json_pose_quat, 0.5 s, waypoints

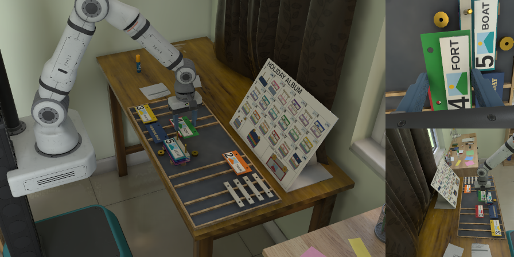R 497 -133 99, 0 1 -100, -100 1 0, 57. Camera -32 -1389 1112, 32 73 -60, 92 -40 1
{"arm": {"position": [0.497, -0.133, 0.099], "rotation": [0.003, -0.704, 0.710, 0.001], "gripper": 0.057}}

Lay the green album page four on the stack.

{"arm": {"position": [0.446, -0.172, 0.099], "rotation": [0.000, -0.704, 0.710, 0.002], "gripper": 0.042}}
